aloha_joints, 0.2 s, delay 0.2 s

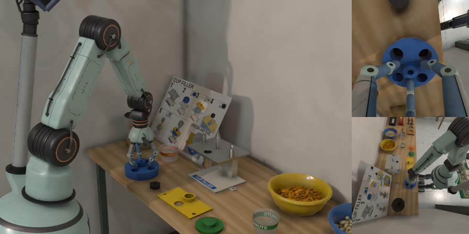R joints -25 17 124 -8 30 -105, 331 165 809, -1 0 -100, -73 68 1, 51, tips 0 -34 147, 29 17 147, -29 17 147. Torso joints 181. Base. Camera -334 -1313 1584, 46 82 -34, 87 -49 -1
[-0.432, 0.297, 2.158, -0.148, 0.527, -1.834, 0.36, 0.000, -0.034, 0.147, 0.029, 0.017, 0.147, -0.029, 0.017, 0.147, 0.181, 0.000, 0.000, 0.000]

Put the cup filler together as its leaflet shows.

[-0.430, 0.297, 2.159, -0.148, 0.525, -1.836, 0.32, 0.000, -0.028, 0.147, 0.024, 0.014, 0.147, -0.024, 0.014, 0.147, 0.181, 0.000, 0.000, 0.000]
